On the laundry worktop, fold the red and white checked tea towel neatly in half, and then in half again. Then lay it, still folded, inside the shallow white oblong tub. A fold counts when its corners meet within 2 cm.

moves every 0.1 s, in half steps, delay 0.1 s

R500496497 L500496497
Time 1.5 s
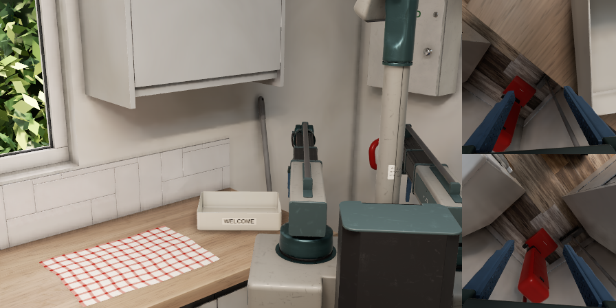C516 R651694743500600501401500511080e649631717 L566694752499600499401500511080e564631727

R496496499 L506496500501500496500
R490496502501498499500 L514494502501498487500
R482496505505498497500 L526492504502496477500
R472496507507496495495 L536488508504496469495
R458494511510494495500 L532482509505494461500
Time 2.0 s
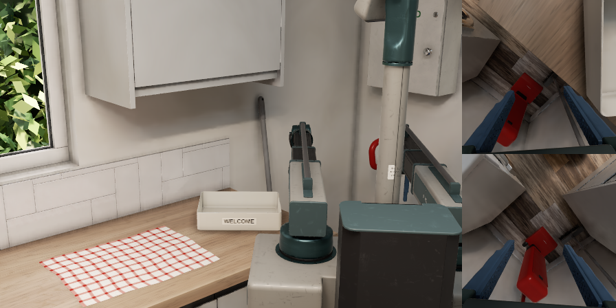C516 R648694744501600503401501510076e646631717 L570694753511599501401511510075e562631727

R444494517511492494496 L516476512505492461496
R429492520514492494500 L495472514505490461500
R415490523518490495496 L480466517506490463496
R405488523521488495500 L463464518506488466500
R398486522522488493496 L447462517508486470496
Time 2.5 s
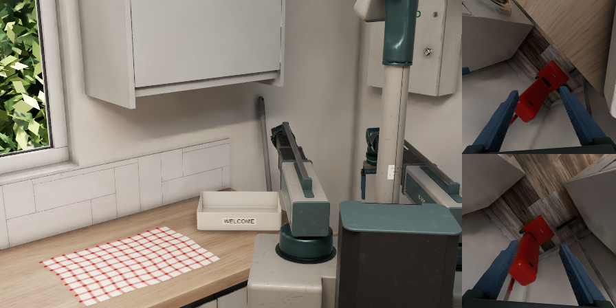C516 R630693750505599516400505503067e630631715 L570688758543590508410543504067e547631727

R395484519524488494500 L436466515508486473500
R393482515522488496495 L427468513509486478495
R396482509521488497500 L421470510507486483500
R394480505523488499496 L417474506508486485496
R394480499521488500500 L412478502508486488500
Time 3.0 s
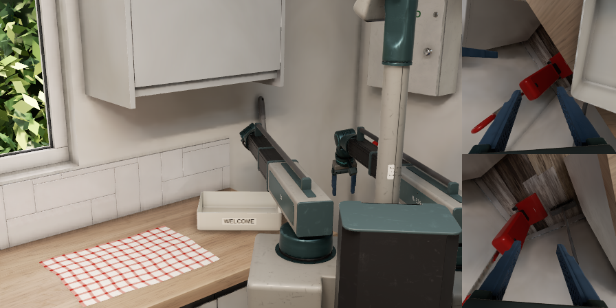C516 R602690754507593535401510493054e605631707 L552681761559578520421561496054e522631724

R392480495518486500497 L409480500506486490497
R396480488517486502500 L408482495505486494500
R396480482517488502496 L405486493504486496496
R397480475516488503500 L404488487504486498500
R395480471513488503496 L403490486504486498496
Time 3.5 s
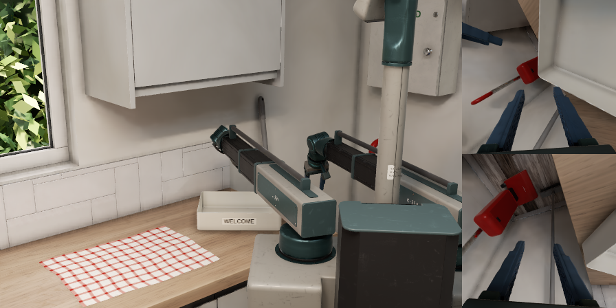C516 R574686751501586551402511484047e584631696 L527677761561572532426567490047e500631717

R400482465510488504500 L404492482503486500500
R400484459510488504496 L400494478503486500496
R404486452509488505500 L401496473503488503500
R406488446506488505496 L403498470502488504496
R409490443504486504500 L403500467500486503500
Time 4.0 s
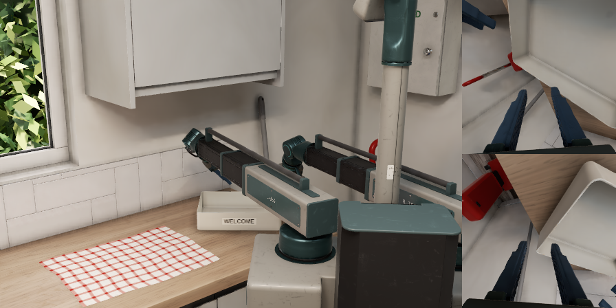C516 R547683740493581558404510474035e566631683 L500677755557571541428567483035e479631708

R412492440503486503497 L404500463500486503497
R413494433502488504500 L404502460499488504500
R416496428499488504500 L405502456499488504500
R422498425497488503500 L407502454499488504500
R424500419497488503500 L408502450500486506500
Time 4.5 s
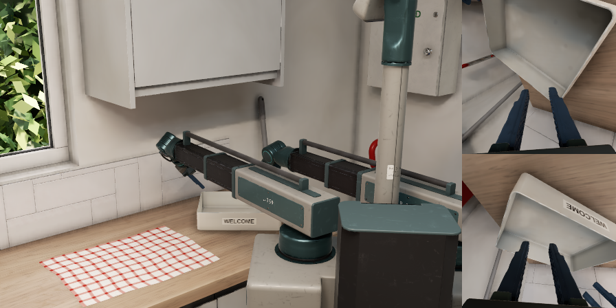C516 R523682723484580557407507464032e551631668 L474678745549573547428565474032e461631696

R428502415496488502500 L409504449498486506500
R432504410493488502500 L410504444498488506500
R437506409493488502500 L412504443498488506500
R441506407492488500500 L414506440498488506500
R445506403490488499500 L417506437495488506500
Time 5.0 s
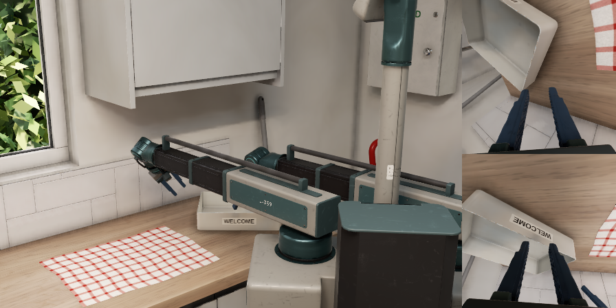C516 R505684700477583551412504454032e539631652 L450680731540576551429561465032e445631682

R449506401490488499500 L420504437495488506500
R455508401490488499500 L420504434498486506500
R460510398489488498500 L422504431498486506500
R464510396488488495500 L425504428496488504500
R467508396488488495500 L426504426495488506500
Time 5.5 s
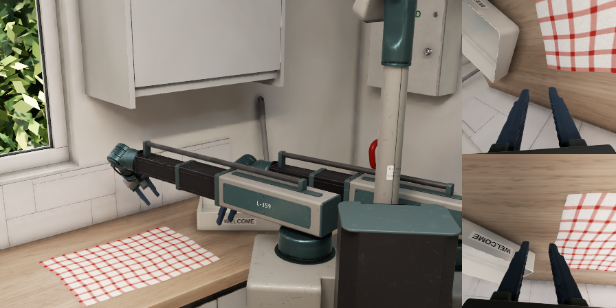C516 R493687674474587541417502444032e530632635 L429682713530580552431556454032e432632666

R475506411490490496500 L440502436496490504500
R485504439491494498500 L462500455497494503500
R494500468 L480498477497496503500
R498498487 L494498492
hold
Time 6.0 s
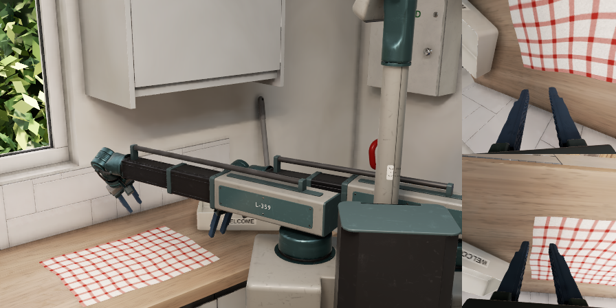C516 R488688657474591534421500439032e526631623 L417683701525582552433553448032e424631655

hold
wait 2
R503498500
R503508500e500512500 L501506499e497512500
R501524499e499528501 L501522499e496528499
R501540499e496540502 L501540499e497540503
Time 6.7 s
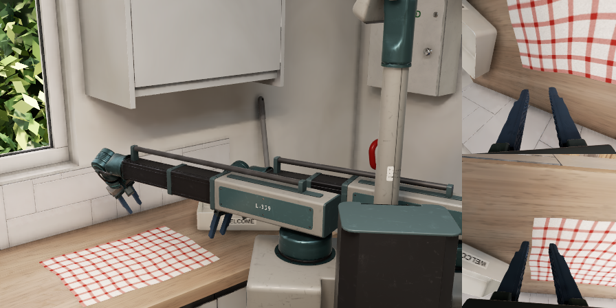C516 R488690657474591534421500439032e526632623 L417685701524582552433553448032e424632655

R501552499e493546505 L501550499e499546504
R501558499e493546507 L501556499e499546507
R501554499e495546506 L501552499501500499500e500546506
R503550500e499544501 L501546499e499544501
R504540498e504546496 L503536497e495546493
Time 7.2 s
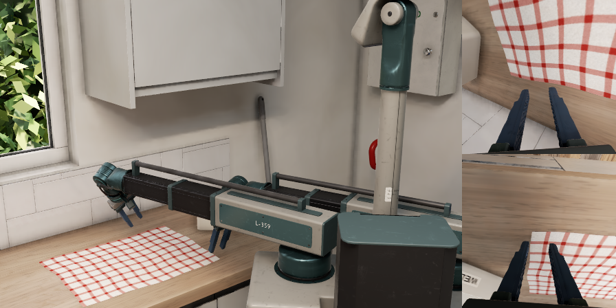C516 R487703657475591532421500439032e525644624 L417698701524583550432552447032e424644656

R501522499e502528494 L503518497e497528495
hold
hold
hold
hold
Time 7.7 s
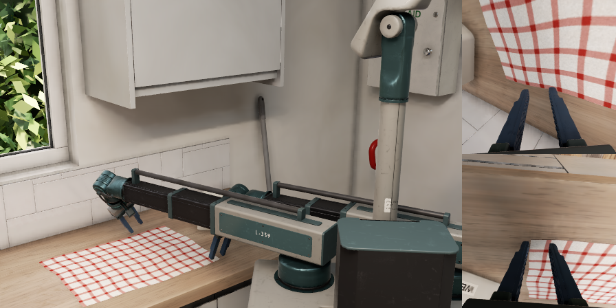C516 R487707657474591534421500439032e526650623 L417702701525582552433553448032e424650655

R500498506499500499500
R498502511497500497500
R498506511493500493500
R499510507487500491500
R500510503485500490500
R501508501487500491500
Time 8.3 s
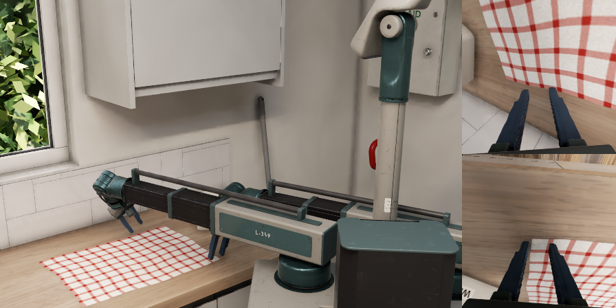C516 R487709659478593528421500439032e522650628 L417702701525582552433553448032e424650655

R501506499490500494500
R501502499494500495500
hold
hold
hold
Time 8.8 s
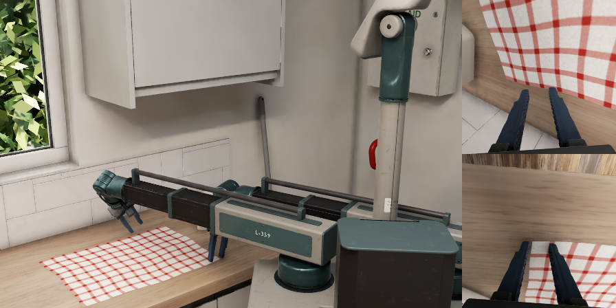C516 R487711660484596521421500439032e518650633 L417702701525582552433553448032e424650655

R501498499500500500468
hold
hold
hold
hold
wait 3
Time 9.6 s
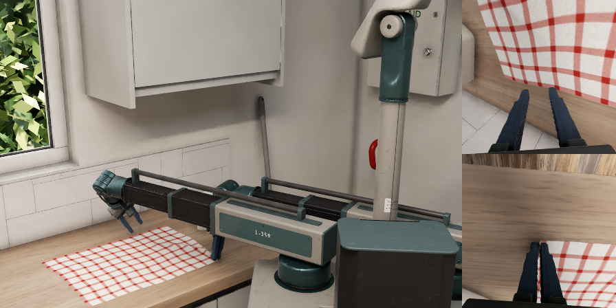C516 R487711659484597521421500439002e518650633 L417702701525582552433553448032e424650655

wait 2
R503492500506500505500
R503488500509500511500
R501488499502500518500
R501490499489500525500 L503496500
R501488499482500529500 L510502506499500507500
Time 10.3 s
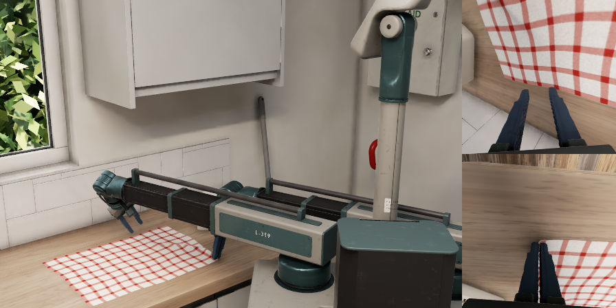C516 R487709660477595523421496439002e522650631 L417702701525582552433553448032e424650655

R501484499479500530500 L519506517495498514500
R501478499479500530500 L531512525493498520500
R501474499479500530500 L537514530490498526500
R501472499478498528500 L540514533490498529500
R501468499478498528500 L542510534490496529500
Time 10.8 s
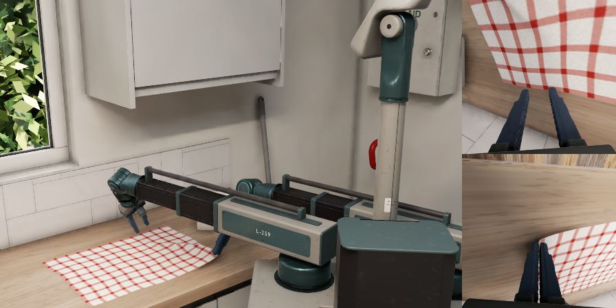C516 R487706660454588507425465443002e535650639 L423705706513587547427541445032e435650661

R501472499484500521500 L540508536489496530500
R503480497491500513500 L542504537491498532500
L546500538489498533500
R501494499 L545496537488496532500
R500496497499500501500 L536492529492498525500
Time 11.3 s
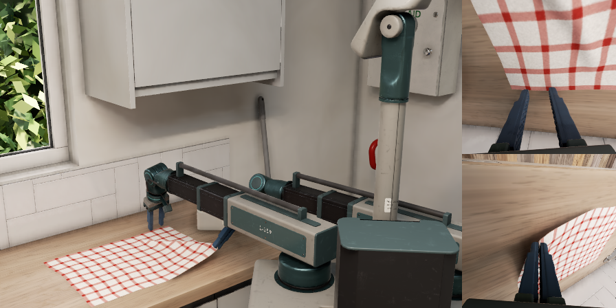C516 R487701660440580496433447448002e543650645 L433708716486591538421513440032e459650673

L521492516495498514500
R501496499500500500500 L510494506
L504494501500500503500
hold
hold
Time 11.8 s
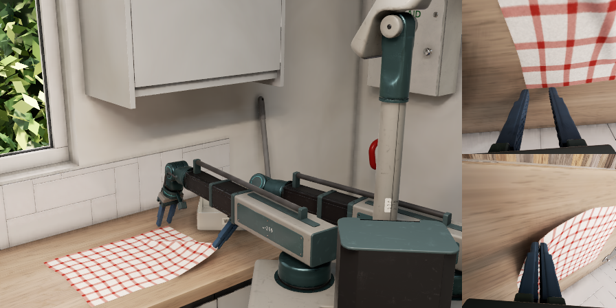C516 R487700660440580495433447448002e543650645 L438707721474590534421500439032e470650679

hold
hold
hold
L501496496
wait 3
L510498501499500499500
L517502502496500496500
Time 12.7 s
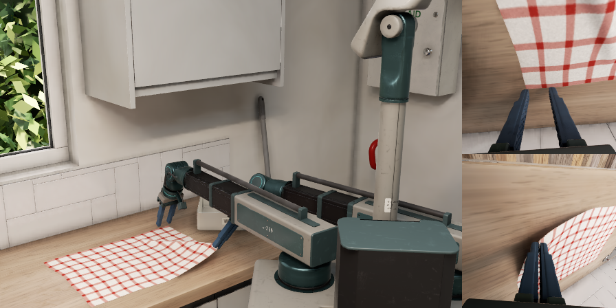C516 R487700660440580495433447448002e543650645 L438707721474590534421500439032e470650679

L516506503490500494500
L511508502487500491500
L507510501485500490500
L504508498487500488500
L501506499491500492500
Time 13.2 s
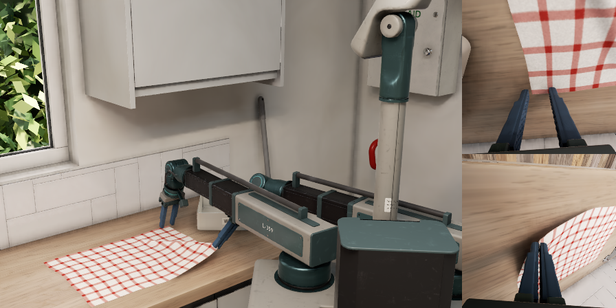C516 R487700660440580495433447448002e542650645 L441709722480595525421500439032e469650685

L501502499494500495500
hold
hold
hold
hold
L503498497497500500500
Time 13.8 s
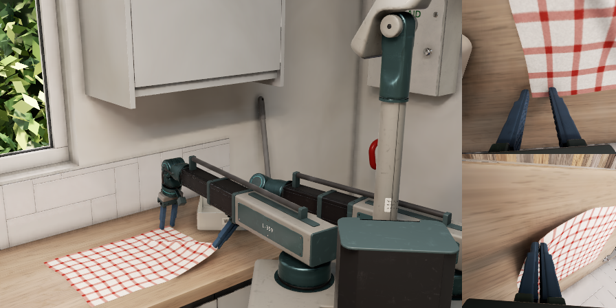C516 R487700660440580495433447448002e542650645 L441711722485597520421500439032e466650688

L503500497494500498500
L501500499
hold
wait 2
L501500499501500499468
hold
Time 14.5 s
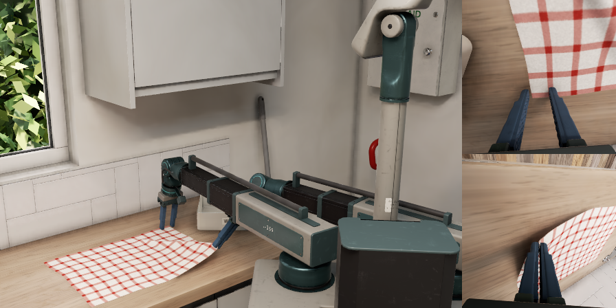C516 R487700660440580495433447448002e542650645 L441711722485597518421499439032e465650690

hold
hold
hold
hold
hold
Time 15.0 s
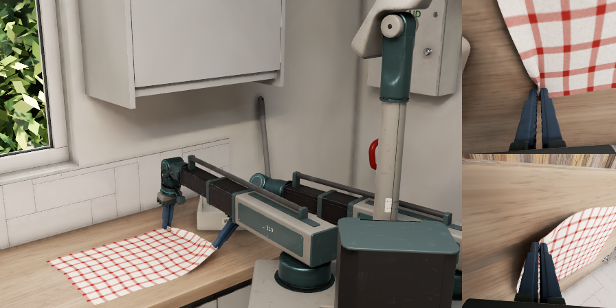C516 R487700660440580495433447448002e542650645 L441711721485597518421499439005e465650690

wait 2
R501494499 L503494503
R501482499e501484499 L504482504e500484500
R501464499e501468499 L504464501e500468500
R503446497e503456500 L503446497e503456497
R503438497e506454500 L503436497e502454494
R501438499e506454500 L501438499e501454496
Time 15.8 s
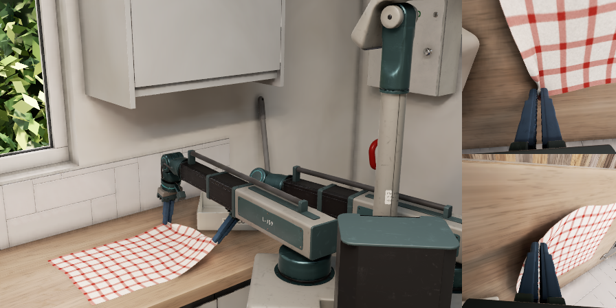C516 R487694660440580495433447448002e543644645 L441705722486597518421500439005e465644689

R501444499e501454501 L501440499e500454500
R501454499e494454500 L501448499e496454504
R501470499e494468500 L501464499e495468506
hold
L501498499
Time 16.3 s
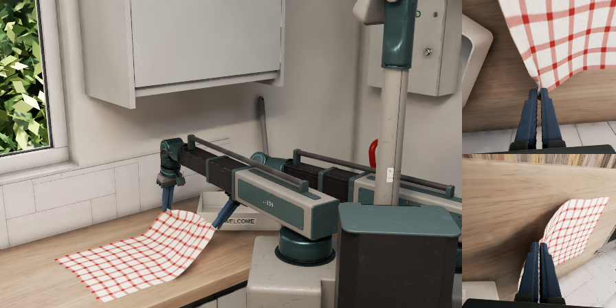C516 R487683660440580495433447448002e542632645 L441694722486597518421500439005e465632690

hold
R503496497
hold
R504496498 L504496498503500497500
R506496502 L507494501508500491500
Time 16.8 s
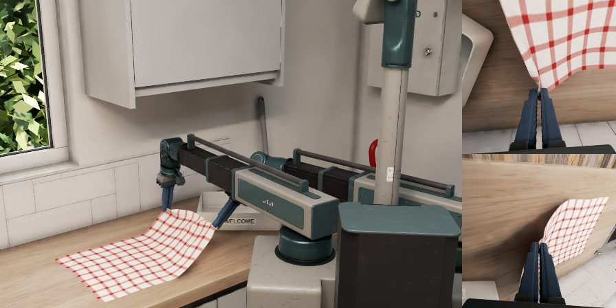C516 R487683660440580495433447448002e543632645 L441694722486597518421500439005e465632690

R510496504 L510492504513500482500
R513496506 L513488506518500476500
R518496510 L516484509522500472500
R524498516 L522478514522500472500
R532498521 L530474521521500470500
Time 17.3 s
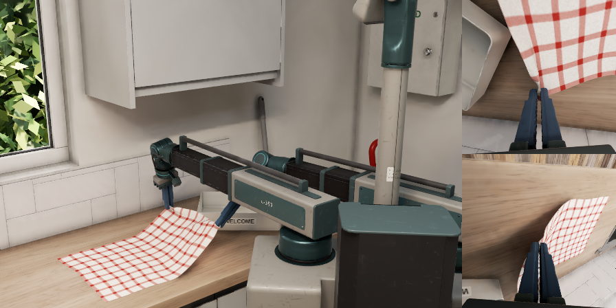C516 R490683662440580495433447448002e545632646 L444692724504595532423524441005e459632684

R541498526 L540468527522500469500
R550496534 L546462530524500470500
R555494538499500501500 L550458534522500472500
R558484541492498509500 L552456535522500472500
R556470542484498518500 L552452535522500472500
